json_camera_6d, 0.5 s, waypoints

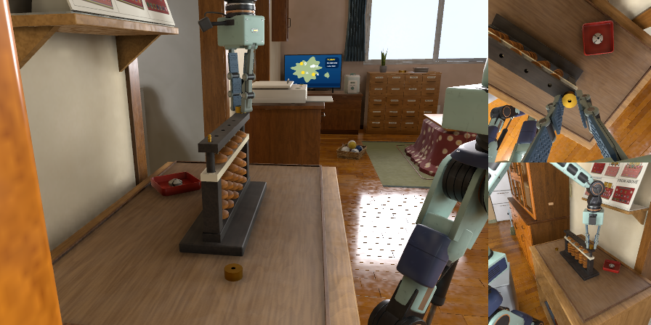R -6 -138 907, 1 96 27, -62 -20 75, 25. Base. Camera 339, -2 -96 -27
{"arm": {"position": [-0.006, -0.138, 0.907], "rotation": [-0.781, 0.173, -0.600, -0.624, -0.203, 0.754], "gripper": 0.025}, "base": [0.000, 0.000, 0.000]}

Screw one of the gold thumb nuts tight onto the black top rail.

{"arm": {"position": [-0.006, -0.138, 0.908], "rotation": [-0.973, 0.068, -0.219, -0.229, -0.262, 0.937], "gripper": 0.037}, "base": [0.000, 0.000, 0.000]}
